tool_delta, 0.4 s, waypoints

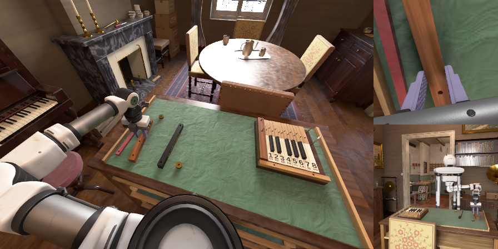R -221 529 413, 0 100 0, 99 0 -15, 29. Base. Head -1 47. Camera 572, 0 74 68, 100 0 0

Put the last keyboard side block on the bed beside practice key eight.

R501521432500500511471 E501499
